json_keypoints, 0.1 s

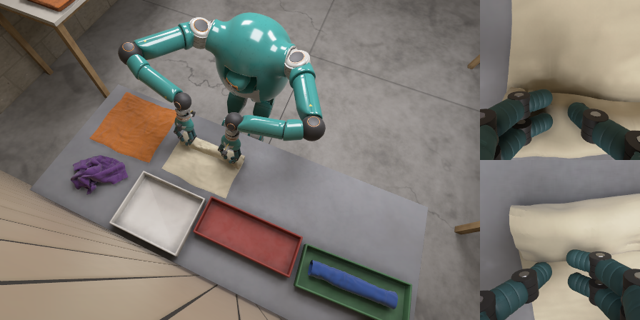R 489 -136 55, 26 0 -97, 0 100 0, 13, tips 0 -16 146, 12 14 146, -12 14 146. L 488 94 55, 25 0 -97, -2 -100 0, 13, tips 0 16 145, 12 -15 147, -12 -14 146. Base. Camera 929 320 1116, -39 -15 -91, -40 91 2
{"right": {"points": [457.5, -135.9, 170.7, 488.6, -151.9, 54.8, 488.6, -119.2, 54.8], "thumb": [0.0, -15.9, 145.7], "index": [11.5, 13.7, 146.0], "middle": [-11.5, 14.1, 146.4]}, "left": {"points": [457.9, 94.3, 171.4, 487.6, 77.7, 55.1, 488.1, 110.3, 55.2], "thumb": [0.0, 15.5, 145.4], "index": [11.5, -14.8, 146.7], "middle": [-11.5, -13.6, 146.5]}, "base": [0.0, 0.0, 0.000]}

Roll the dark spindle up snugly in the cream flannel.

{"right": {"points": [461.0, -136.0, 168.1, 492.1, -153.3, 52.3, 492.1, -119.1, 52.2], "thumb": [0.0, -16.0, 145.3], "index": [11.5, 17.5, 147.9], "middle": [-11.5, 14.1, 146.5]}, "left": {"points": [461.1, 93.9, 169.4, 490.8, 76.5, 53.2, 491.3, 110.5, 53.2], "thumb": [0.0, 15.7, 145.5], "index": [11.5, -14.4, 146.9], "middle": [-11.5, -16.1, 147.9]}}
